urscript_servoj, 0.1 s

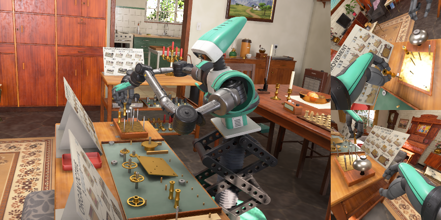R joints 104 70 -99 79 153 -55 -55, 591 -296 97, -6 52 -85, 71 62 33, 36, tips 15 21 124, 24 72 125, 7 72 126, -10 41 66, -21 40 59. L joints 82 32 -50 106 59 -86 23, 572 45 167, 0 0 -100, -82 57 0, 9, tips 15 -33 125, 24 -58 125, 6 -56 125, -10 -43 56, -22 -42 51. Torso joints 132. Base. Camera 594 1579 595, -14 -95 -27, -99 12 8
servoj([1.8091, 1.2295, -1.7202, 1.3716, 2.6780, -0.9599, -0.9646]) # right
rq_move(159) # right
set_thumb([0.015, 0.021, 0.124]) # right
set_index([0.024, 0.072, 0.125]) # right
set_middle([0.007, 0.072, 0.126]) # right
set_ring([-0.010, 0.041, 0.066]) # right
set_little([-0.021, 0.040, 0.059]) # right
servoj([1.4249, 0.5630, -0.8643, 1.8432, 1.0308, -1.5036, 0.4042]) # left
rq_move(232) # left
set_thumb([0.015, -0.033, 0.125]) # left
set_index([0.024, -0.058, 0.125]) # left
set_middle([0.006, -0.056, 0.125]) # left
set_ring([-0.010, -0.043, 0.056]) # left
set_little([-0.022, -0.042, 0.051]) # left
set_torso([0.132])
set_base([0.000, 0.000, 0.0000])

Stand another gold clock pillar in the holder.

rq_move(160) # right
set_little([-0.022, 0.040, 0.059]) # right
servoj([1.4215, 0.5653, -0.8642, 1.8459, 1.0300, -1.5014, 0.4045]) # left
rq_move(255) # left
set_thumb([0.015, -0.043, 0.122]) # left
set_index([0.023, -0.053, 0.124]) # left
set_middle([0.005, -0.051, 0.123]) # left
set_ring([-0.011, -0.043, 0.056]) # left
set_little([-0.021, -0.042, 0.051]) # left
